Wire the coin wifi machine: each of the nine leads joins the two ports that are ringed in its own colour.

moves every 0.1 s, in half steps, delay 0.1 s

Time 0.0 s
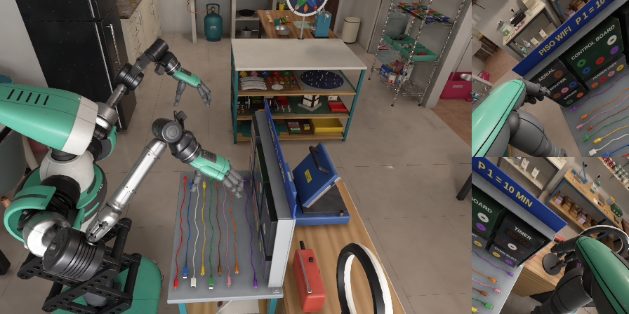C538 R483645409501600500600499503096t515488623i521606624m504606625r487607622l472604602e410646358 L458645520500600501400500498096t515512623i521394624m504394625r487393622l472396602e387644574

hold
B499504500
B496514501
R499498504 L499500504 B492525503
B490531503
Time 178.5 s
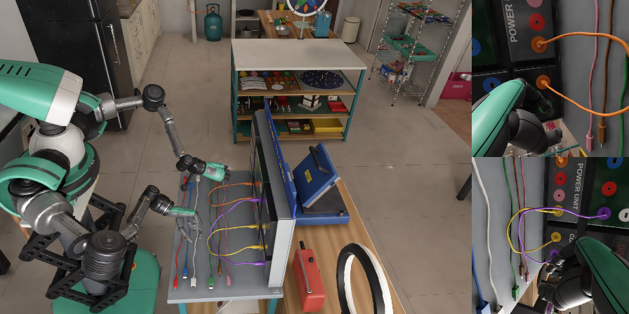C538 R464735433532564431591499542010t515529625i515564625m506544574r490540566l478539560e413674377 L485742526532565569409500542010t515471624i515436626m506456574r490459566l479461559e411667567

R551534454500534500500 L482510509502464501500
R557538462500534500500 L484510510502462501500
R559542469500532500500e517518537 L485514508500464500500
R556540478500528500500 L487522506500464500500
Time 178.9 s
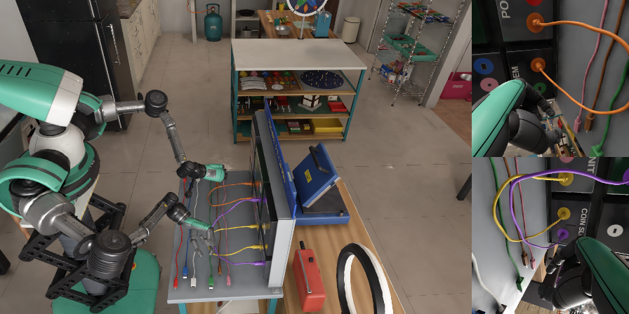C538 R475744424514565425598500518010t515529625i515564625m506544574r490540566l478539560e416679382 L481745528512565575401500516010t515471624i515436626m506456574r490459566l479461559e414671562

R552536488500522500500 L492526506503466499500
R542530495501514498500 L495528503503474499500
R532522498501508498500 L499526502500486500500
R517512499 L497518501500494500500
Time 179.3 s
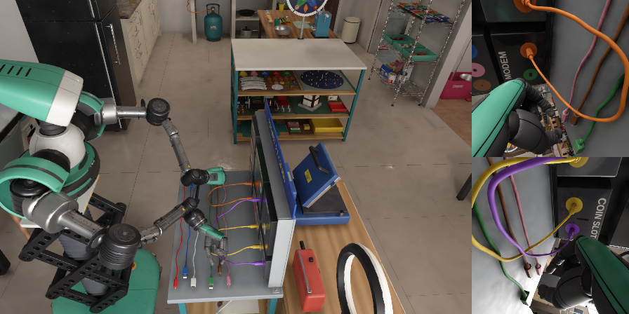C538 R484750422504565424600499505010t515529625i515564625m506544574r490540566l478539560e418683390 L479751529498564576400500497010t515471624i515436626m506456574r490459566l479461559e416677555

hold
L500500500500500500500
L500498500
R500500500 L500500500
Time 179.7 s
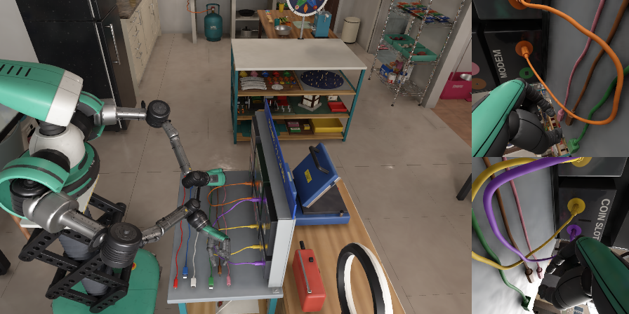C538 R485751422504565424600499505010t515529625i515564625m506544574r490540566l478539560e419683391 L479752529497564576400500496010t515471624i515436626m506456574r490459566l479461559e416678554

R501508503 L501508498
R499516502 L501518498e503504490
R500524500 L501524498
R498526499 L500524500
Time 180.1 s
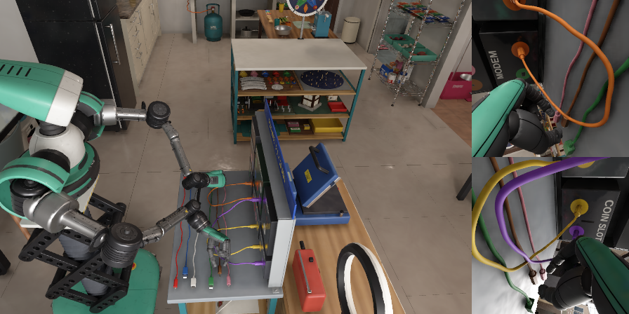C538 R485754422504565424600499505010t515529625i515564625m506544574r490540566l478539560e418685392 L479755529497564576400500496010t515471624i515436626m506456574r490459566l479461559e416679553

R498524499 L500522500498500499500
R500518500t500504500i500499501 L500518500t500497500i500503500
R500510500t500506500i501496501 L500512500t500495500i501506500
R500506500t500506500i501495500 L498506499
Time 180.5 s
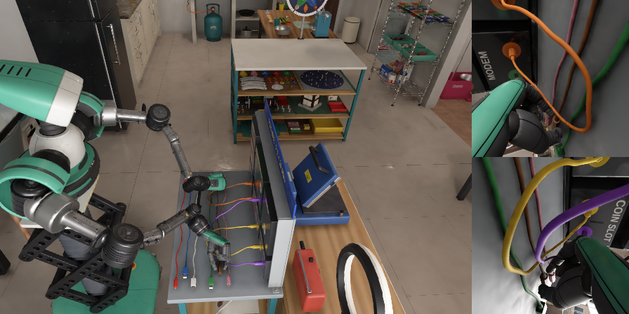C538 R485758422504565424600499505007t515532625i515564626m506544574r490540566l478539560e418687393 L479759528497565576400500496007t515469624i515438626m506456574r490459566l479461559e416681552

Rt500506500i501493500 L498504499t500496500i501506500
Rt500506500i501492500 Lt500496500i501508499
Rt500502499i500496499 Lt500496500i501508499
Rt501509498i502489497m500500499r500500499l501500499 Lt501495499i502509498
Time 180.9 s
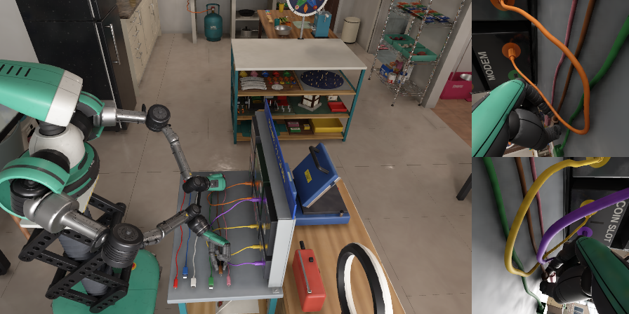C538 R485758423505565424600499505002t514535625i515561627m506544574r490540566l478539560e418687393 L479759528498565576400501496003t515466625i515440627m506456574r490459566l479461559e416681552

Rt502515495i503484494m500500497r500500497l501500497 Lt501490497i502515495m500500497r500500497l500500498
Rt502518495i503481494 L497504501t501485495i503519493l501500497
Rm500500497r500500497l501500497 Lm500500497r500500497
Rm500500497r500500497l501500497 Lm500500497r500500497l501499497
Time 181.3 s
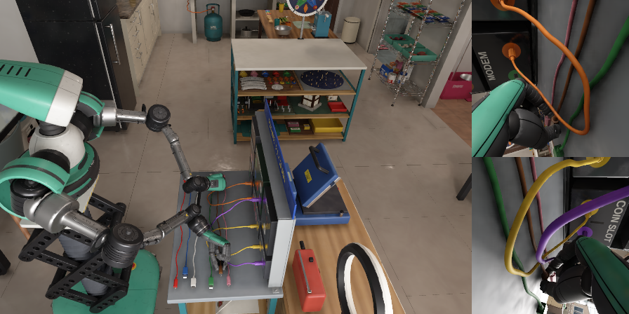C538 R485758422505565424600499505000t514537625i515560627m506544571r490540563l479539557e418687393 L479759528498565576400501496001t514465624i515441627m506456571r490460563l479461557e416681552

Rt502519493i503479492m500500497 Lt502484495i504520493m500500497r500500497
Rt503522492i504477491m500500497r500500497l500500498 Lt502481493i504523491m500500497r500500497l500500498e489524509
Ri504476491m500500497r500501497l500500498 Lm500500497r500500497l500500498e476548515
Rm500500497l500500498 L496510499499500504500m500500497l500500498e470560515
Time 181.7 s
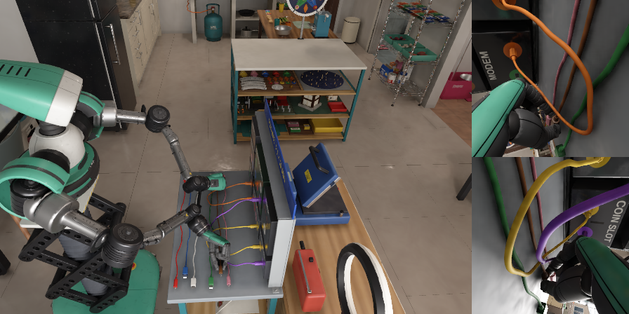C538 R485758422505564424600498505000t514537625i517560627m506544568r490540559l479539554e418687393 L480758529498565576400501496000t513464624i520442627m507456567r490460560l479460554e414685553

Rt503522491m500500497r500501498l500501498 Li500523490m500500497r500499497l500499498e467564510
Le466564508
R494520504m500500497r500501498 Lm500499498l500499498e463562505
L499506504m500499498r499499499e462560500
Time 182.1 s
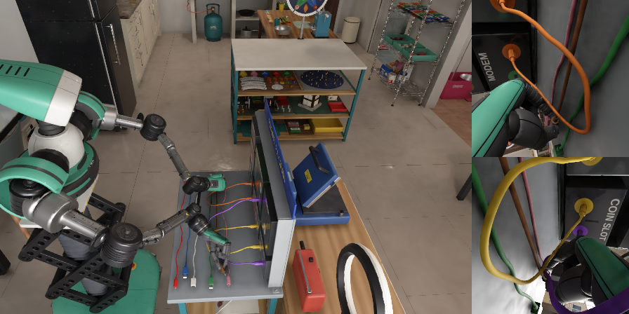C538 R486756422505564423600497504000t506544622i526554626m506544564r490541557l479540552e418686393 L479759528497565576400500496000t512465624i516443626m507456564r491459557l479459552e407698554

Rt511515495i494483492m500501498r499501499l500501499 Le460558493
Le460556487
Lr500499499l500499500e459554483
Rt512508498i493491495r500502499l500501500 L499506502e459554478
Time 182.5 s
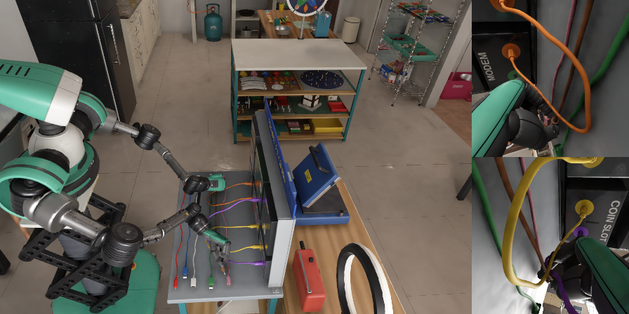C538 R486756423505564424600497505000t504552619i526547623m506546562r490542556l478541551e418686393 L479759528497565576400500496001t512465624i516442626m507455563r490458556l478459551e399710552

Le457552471
Le457548465
Ri499487494 L499508502501502503500e456544460
R499502496 L499504502e459540459
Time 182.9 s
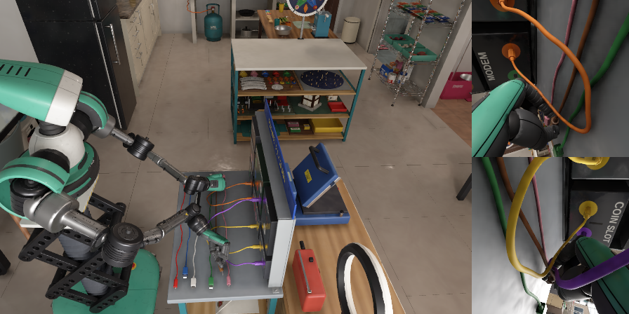C538 R485758423505565424600498505000t498552617i519548624m506546562r490543556l478542551e418687393 L479759528497565576400500496001t512465624i516443626m507455563r490457556l478458551e391720545

R499484497499498502500 L500488500500502500500e475524475
R497462503500496500500e503474484 L502470501501504498500
R494434513501488498500t517504501i499492496 L502456501501514498500t505483495i504520493
R485420520500480500500t516498504i498497499 L499456502500524500500t504489497i502514495
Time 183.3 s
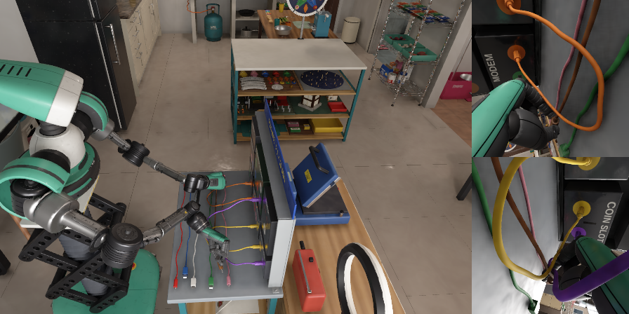C538 R485750424508565424600498509000t499552617i520547623m506546562r490543556l478542551e418682390 L480753528501565576400500501001t512465624i517443627m507455563r490457556l478458551e387722543

R474412529499474502500i498498499 L497458503500530500500t504491498i501512496
R468410540500470500500t517501503i499495498e494452467 L497456503500532500500i499512496
R466414548500468500500t518506500i501492496e496454473 L499460504500534500500t503489497
R466416552499468502500t518509499i501490495e496458480 L500462506500534500500
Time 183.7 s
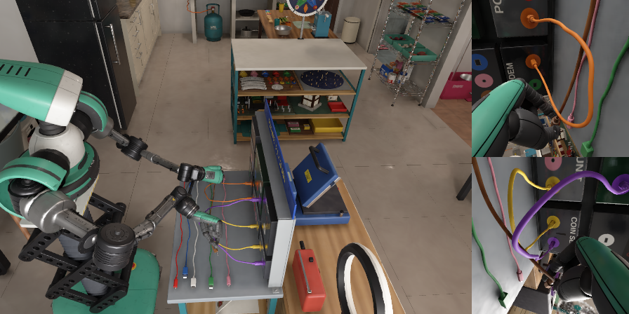C538 R479731432525565428595498531000t498548619i518548624m506546562r490543556l478542551e417673382 L480744529519565574403501524002t513466625i517443627m507455563r490457556l478458551e383721553

R466422558499466502500t518511499i501489495e498464487 L502464507499534502500
R471422564500464500500t518511498i502488494e500464494 L502462507498534499500i501514495
R474430567500464500500i501494497e504468501 L501466509498534499500t503489497i501513496
R480432569500464500500i501494497e506466508 L503466509500534500500
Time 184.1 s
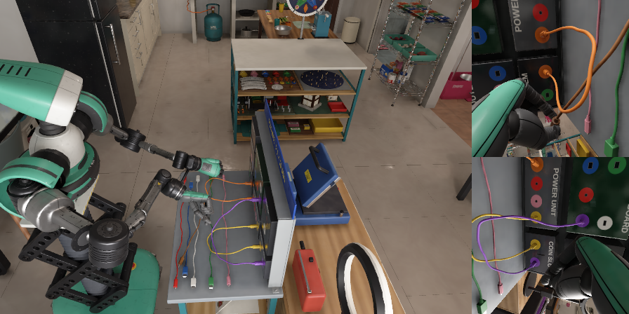C538 R473715445542564436584498554000t508551620i519541621m506546562r490543556l478542551e417665380 L481737530537565567412501548002t513466625i516443627m507455563r490457556l478458551e379717565

R483438572499464502500 L507466511499534502500t503488496i502513495
R486438575500464500500 L506464513499532502500
R490444577500464500500 L506466513500532500500t502485496i502515495
R492446577500464500500t506505499i499498499m500500499r500500499l500500499 L508468513500534500500t502483495i503516494
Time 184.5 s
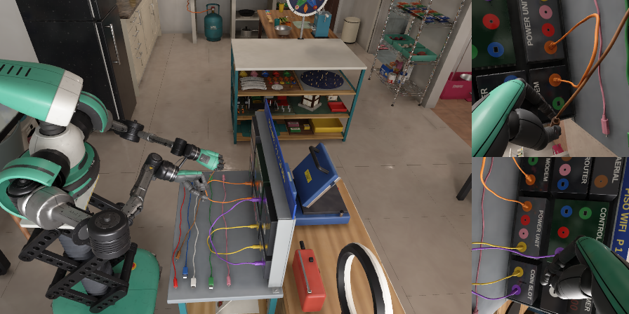C538 R470702462558564449567499575000t510552620i520541621m506546562r490543556l478542551e419659383 L483729532552565556426500568002t514467625i516443626m507455563r490457556l478458551e377710575

R494446578500464500500t505496502i498506503m500501498r500501498l500501498 L508470513498534499500t502482494i503519493
R495446580500462500500t504494503i498508504m500499501r500500501l501500500e509472524 L510468516498534499500t502480493i503521491
R495446580500462500500t505495502i499507503m500498503r500499503l501499502e508470526 L510468516499534502500t502479493i503522491
R495444580502464501500i500505502m500498505r500498504l501498504e508476526 L511468516499534502500
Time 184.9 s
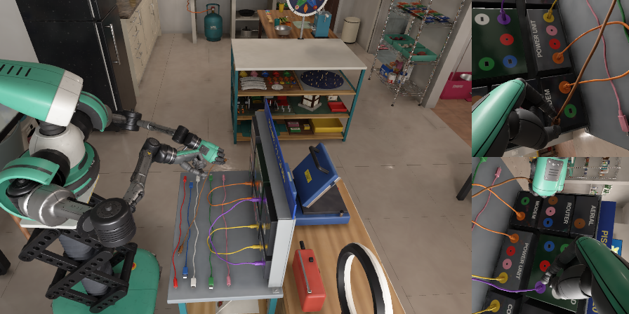C538 R469691479569563466544500590000t508549621i519544623m506545563r490543556l478542551e421654389 L485723534564565541446500584000t511464624i525445626m507455563r490457556l478458551e375700584

R496452570502468501500t505497501m500499504r500499503e508482528 L510472514498530499500t507481493i495520491
R498472539i501505502m500500503r500499502l501499502e504488514 L506484508t512482494
R498492512500494500500m500500502r500499502 L501494503499506502500t513484495i499518492
Rl500500501 Lt512488497i500513495
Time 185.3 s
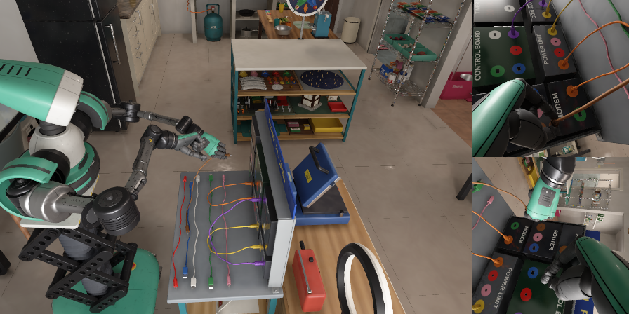C538 R468684489573564476531500595000t509549621i520544623m506544567r490541560l479540554e422651393 L487719536569565532458501591001t511466625i516444626m507455563r490457556l478458551e375695588

R501500498t504496501l500500501 L500500500500500500500t508489497i501511496
Rt503496501i501505503 Lt503489497
Rm500500501 Lt498488496
hold
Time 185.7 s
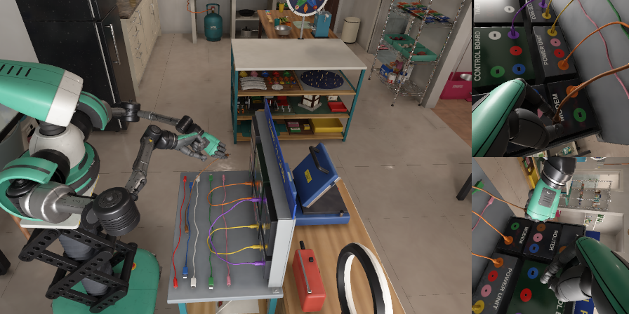C538 R469684489573564477531500595000t509549620i520545624m506544568r490541560l478540555e422651392 L487719536569565532458501591002t518467625i516443626m507455563r490457556l478458551e375695588

hold
hold
hold
R489522490500510500500t502496501i501505502
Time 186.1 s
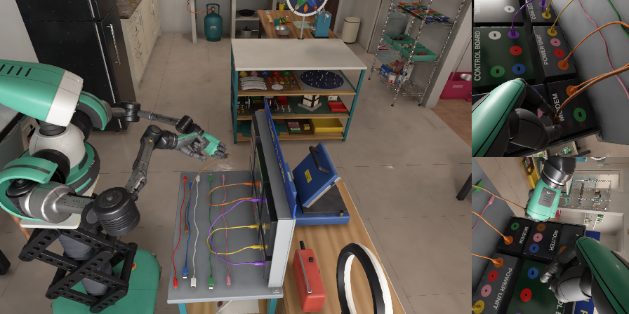C538 R469684489573564477531500595000t509548620i520546624m506544568r490541560l478540555e422651392 L487719536569565532458500591002t516467625i516443626m507455563r490457556l478458551e375695588

R477546480500520500500t502490502i501509503m500499503r500500502l500500502 Lt499488497i502512496
R467564472500528500500t502485502i501514503m500499505r500501503l500500503
R464572469500534500500t502485502i500513502m500500505r500500504
R464572469500538500500t501491501i499510501r500500502e512528529
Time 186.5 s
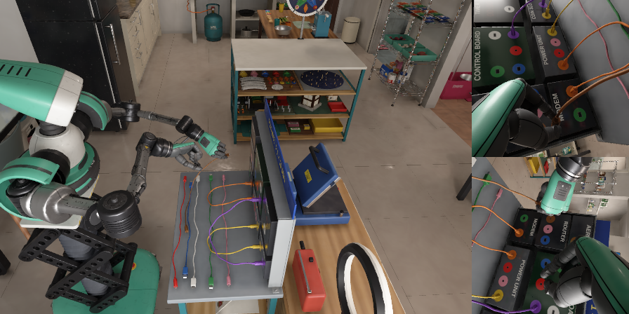C538 R462697483567564463548499588000t511535622i521555627m506543573r490542563l478540557e423657395 L487719536569565532458500591003t515467625i516443626m507455563r490457556l478458551e375695588

R466570470498538499500t501496501i498507500r500500502l500500501
R469568473498538499500t501499501i498505499m500500501r500499501
R471570474500538500500t502500501 Lt499488496
R475570475500538500500r500499501l501499501
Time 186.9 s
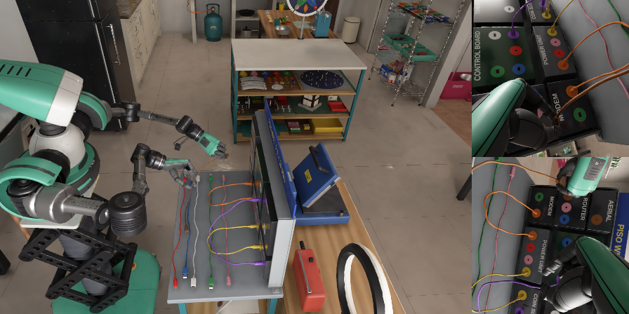C538 R455712476555564446570499571006t512531624i519560627m506544574r490541565l478540558e425664402 L487719536569565532458501591003t514467625i516443626m507455563r490457556l478458551e375695588

R476572477499538502500i499502499e503544541
R479574481497538501500t501501500i498501499
R482576484498538499500
R484582484500538500500i498500500
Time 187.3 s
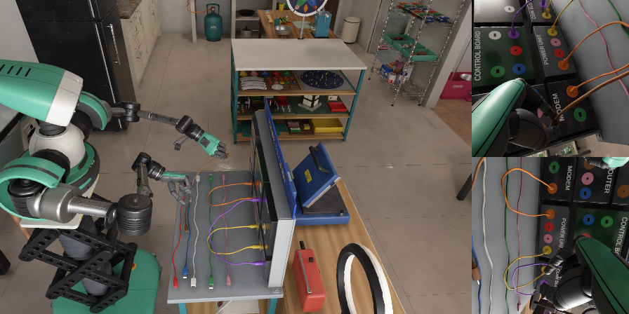C538 R451728472538564433587499549006t514532624i517562625m506544574r490540566l479539559e425675410 L487719536569565532458500591002t512466625i516443626m507455563r490457556l478458551e375695588

R488584486500536500500t501500501
R491580489500532500500e487552534
R494570494500526500500e488542530
R497556497500518500500e489534522
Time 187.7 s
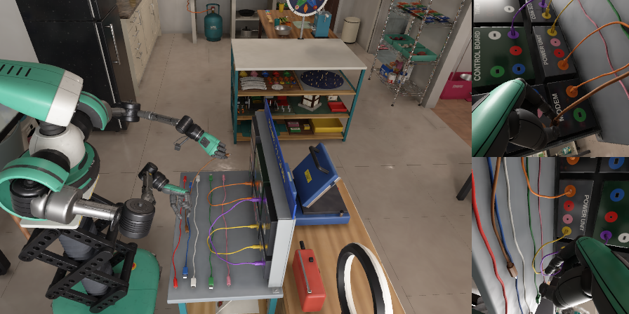C538 R448745469520564426596500526006t514532625i516562626m506544574r490540566l479539559e423687417 L487719536569565532458500591002t511466625i516443626m507455563r490457556l478458551e375695588

R499544497500510500500e489524513 Lt504489497
R499524497
hold
R500500500
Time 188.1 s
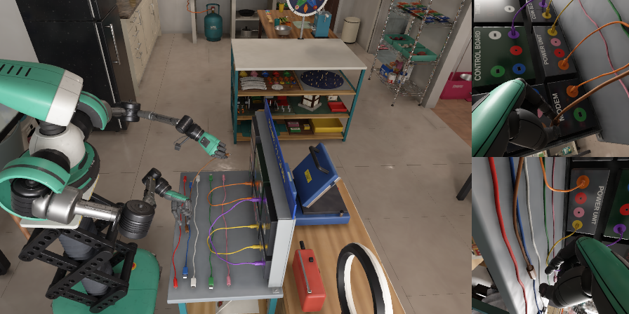C538 R448751468517564425598500522006t515532625i516562626m506544574r490540566l479539559e421690419 L487719536569565532458501591002t512466625i516443626m507455563r490457556l478458551e375694588

hold
R502500501
R502508501
R502518501500496500500
R500524500
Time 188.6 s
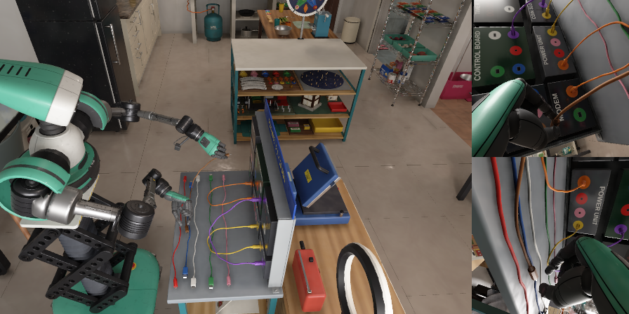C538 R448753469518564426597500523006t515532625i516562626m506544574r490540566l479539559e421691419 L487719536569565532458501591002t512466625i516443626m507455563r490457556l478458551e375695588

R498526499
R498524499
R500518500t501504500i500496500
R500512500t501506500i500498500
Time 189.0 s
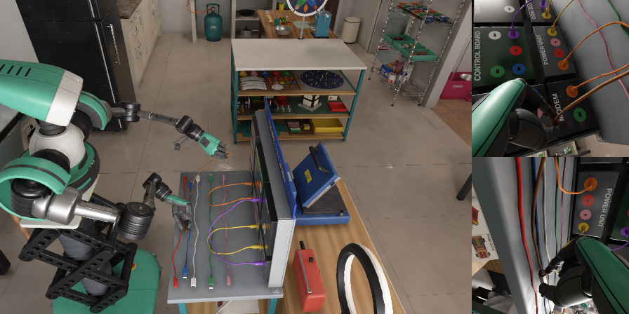C538 R448757469518564426597500524005t515533625i516561626m506544574r490540566l479539559e420693420 L487719536569565532458501591002t512466625i516443626m507455563r490457556l478458551e375695588

R500506500t501506500
R498506499502500501500t500504499i501495499
Rt501509497i502489497m500500498r500500499l500500499
Rt502513495i503484495m500500497r500500497l500500497
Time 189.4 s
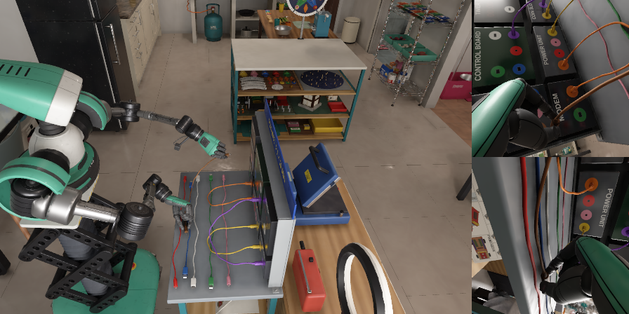C538 R448758469519565426597499524002t514536625i515561626m506544574r490540566l479539559e420693420 L487719536569565532458501591002t512466625i516443626m507455563r490457556l478458551e375694588

Rt502514495i503483494m500500497
Rm500500497r500500497
Ri503484495m500500497r500500497l501501498
Rm500500497l501501498
Rm500500497r500500497l501501498
R498502499t502515495i503482494m500500497r500500497l500500498 L500498500
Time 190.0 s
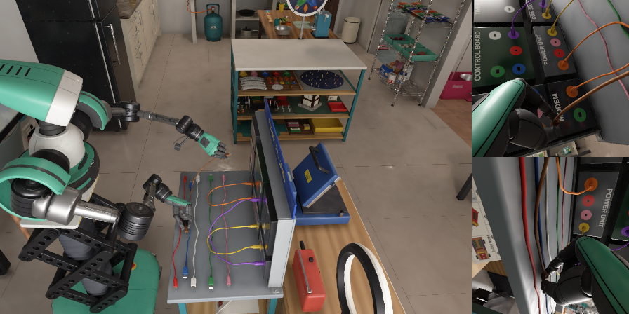C538 R448758469519565426597498524000t514537624i515560626m506544568r490540561l479540554e420693420 L487719536569565532458501591002t512466625i516443626m507455563r490457556l478458551e375695588

R500482500500498500500t503518493i504479492m500500497l500500498 L496492501500502500500
R501458503500496500500t503519493m500500497r500501498l500500498 L491484501500504500500
R504432506500486500500i503479492m500500497l500501498e518458483 L489478503500506500500
R508418509500476500500i502479491r499501498e521444475 L487476502500508500500
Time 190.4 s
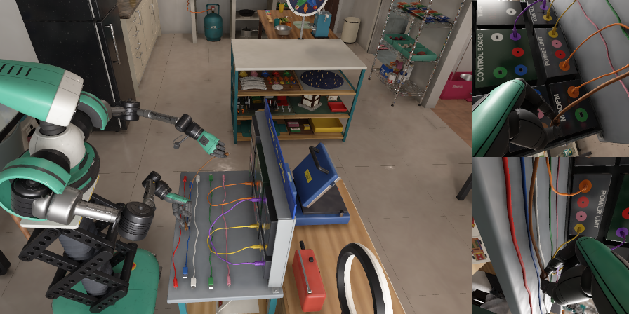C538 R449750470523565427596499528000t514537624i517559626m506544565r491541558l479540552e422689418 L485716536570565530460500592002t512466625i516443626m507455563r490457556l478458551e374692589

R513408513500470500500e520438471 L487474502500510500500
R515404518500468500500m500501499r499501499l500501499e517436468 L484470503500510500500
R518406521500464500500e514436469 L482470505500512500500
R520410523500464500500e509438467 L483472507500514500500
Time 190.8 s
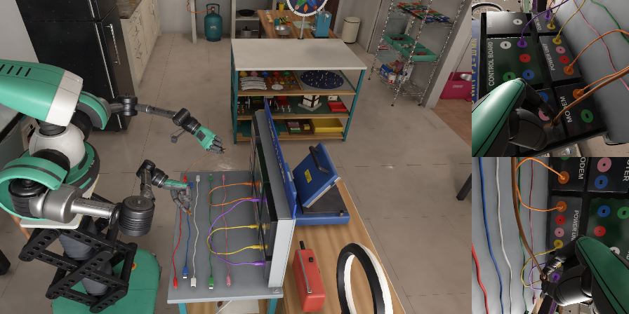C538 R453730473540565435586498551000t511537624i521557626m506545563r490542556l478542551e425675411 L482711536572565524468500595002t512466625i516443626m507455563r490457556l478458551e371687593

R521414526500464500500t507519493r500502499e504444468 L491486508500514500500
R523418526500464500500t509519493e500446466 L506498508500514500500
R522424528500464500500e499450472 L519510506499514502500
R525424533500464500500 L530510504500514500500
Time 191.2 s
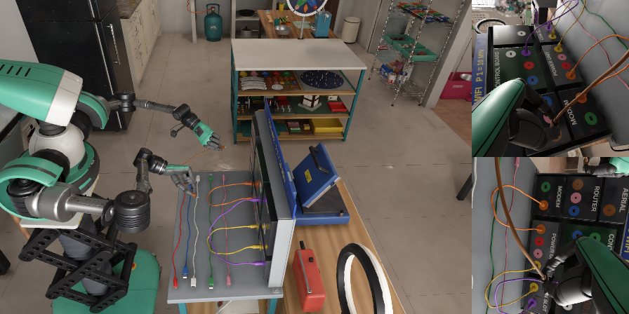C538 R458713480556564447570498572000t512537624i521557626m506545563r490543556l478542550e426664405 L483709538574565517478500597002t512466625i516443626m507455563r490457556l478458551e371685593

R526428536500464500500t510519493 L535510503500514500500
R526428536500464500500 L535510503500514500500
R528430537500464500500 L533508502500512500500
R529432539500462500500 L531508502500510500500
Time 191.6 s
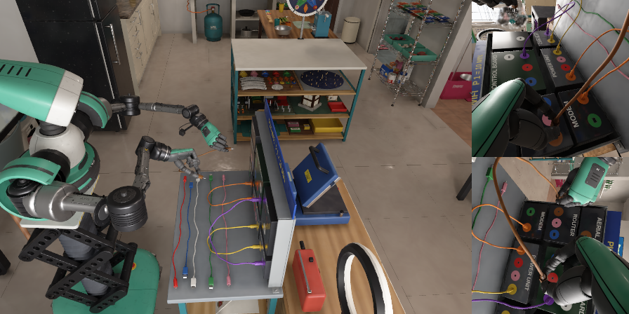C538 R463698488568564463548499587000t514537624i521557626m506545563r490543556l478542550e425656400 L490712538575565509488500599002t512466625i516443626m507455563r490457556l478458551e377689590

R535432541500462500500e493470483 L530508504500510500500
R539432540502464501500t509520492e494472492 L528508503500510500500
R548434539502464501500e495474496 L525506502500508500500
R555438539500464500500 L522506503500506500500
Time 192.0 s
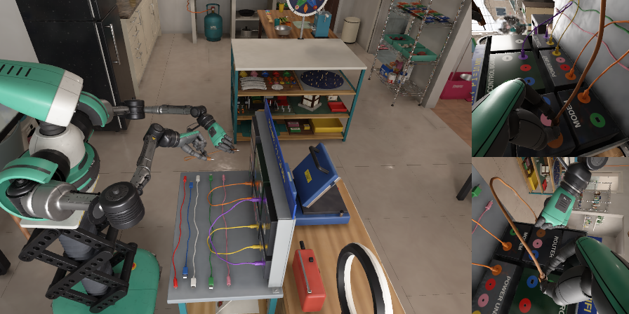C538 R472683498575564482523500597000t517537624i521558626m506545563r490543556l478542550e424650398 L496714538576565504495501600002t512466625i516443626m507455563r490457556l478458551e382692586

R567450534500464500500 L520504502
R575470529502468501500 L519504500501502498500
R573494520502474501500 L519504500
R565514513500480500500 L517504499
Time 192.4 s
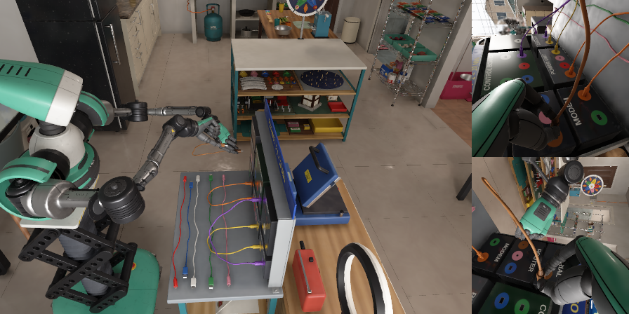C538 R486676505577564500500500600000t521537624i521557626m506545563r490543556l478542550e424649401 L501715538576564502497500600002t512466625i516443626m507455563r490457556l478458551e386693583

R551526506500488500500t501520493 L515504501
R535524503 L511502499
R519514500t500517494i498483493 L504500499
Rt498511496i497489496
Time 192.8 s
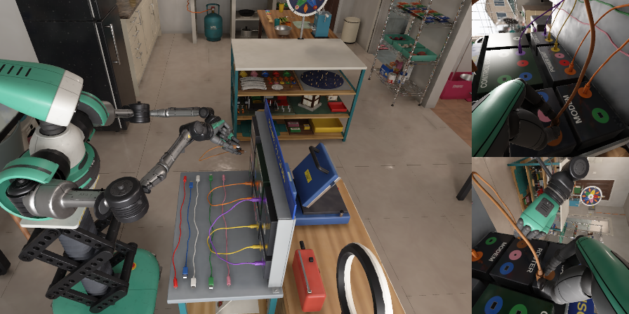C538 R495680506576564504495500600000t521542623i519552624m506545563r490543556l478542550e425653404 L503715538576564502497500600002t512466625i516443626m507455563r490457556l478458551e388693581

Rt495504499i498496499
Rt496505498i501494498
Rt497500501i500499501m500498511r500497511l501497509
Rt498501501
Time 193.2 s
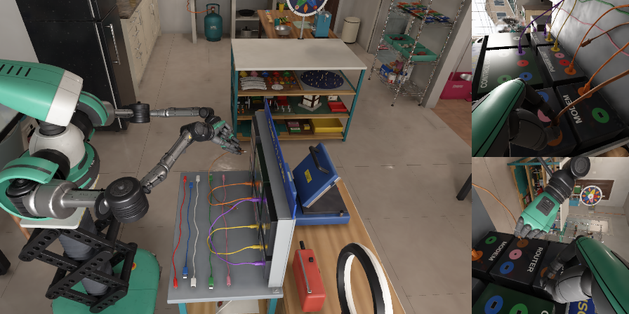C538 R495680506577564504495500600000t517541624i517553625m507544565r490542558l479541552e425653404 L503715538576564502497500600002t512466625i516443626m507455563r490457556l478458551e388693581

Rt498502501i500498501
R500500500t499507498i501493498m500501502r500500501l500500502
Rt500515494i503485494m500500497r500500497l500501498
Rt500514495l501500497
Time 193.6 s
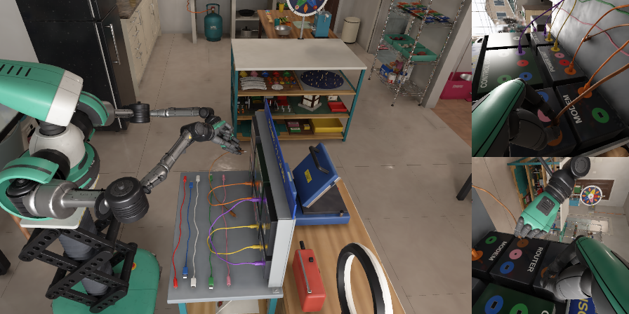C538 R495680506577564504495500600000t516542625i517552626m507544573r490540565l479539559e425653404 L503715538576564502497500600002t512466625i516443626m507455563r490457556l478458551e388693581

Rt499505498i500495498m500500497r500500497l501501497
Rt499504499m500500497r500500497l501500498
Rt499504498i500496499m500500497r500500497l500500498
Rt500504498m500501498r500501498l500501498 L502498501499500502500
Rl500501499 L508498501501496504500
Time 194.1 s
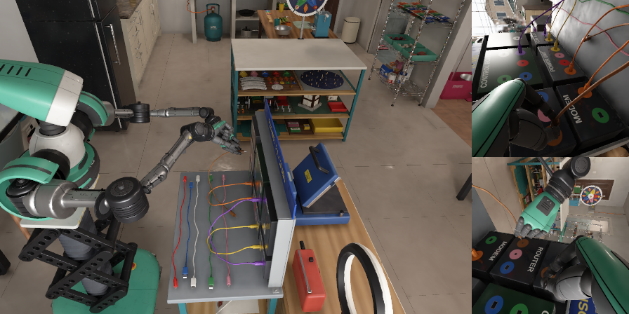C538 R495680506577564504495500600000t515542624i516553626m507543568r490540561l479540555e425653404 L503715538576564502497500600002t512466625i516443626m507455563r490457556l478458551e388693581

L511498499501494504500
hold
L501498498499498502500
Rt500504499
